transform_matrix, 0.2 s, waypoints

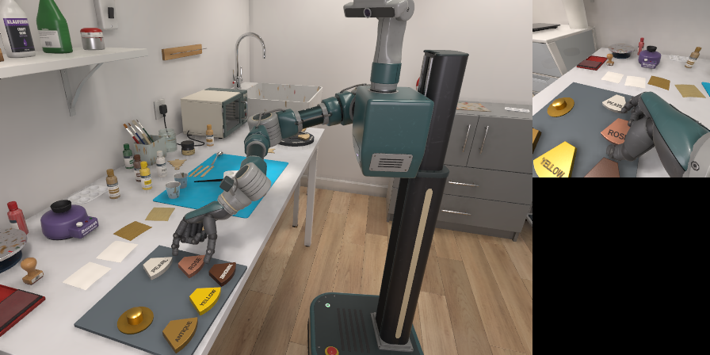R 516 337 46, 15 55 -82, 97 -24 1, 45, tips 15 6 124, 15 89 126, 6 43 74, -10 40 66, -22 39 59. Base. Camera 282 1002 554, 8 -91 -41, -100 -9 1
matrix: 0.195 0.970 0.148 0.516 0.799 -0.244 0.549 0.337 0.569 0.011 -0.823 0.046; gripper: 0.045; thumb: 0.015 0.006 0.124; index: 0.015 0.089 0.126; middle: 0.006 0.043 0.074; ring: -0.010 0.040 0.066; little: -0.022 0.039 0.059
base: 0.000 0.000 0.000

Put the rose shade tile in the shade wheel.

matrix: 0.193 0.969 0.152 0.518 0.797 -0.246 0.552 0.342 0.572 0.015 -0.820 0.028; gripper: 0.046; thumb: 0.015 0.005 0.124; little: -0.021 0.039 0.060
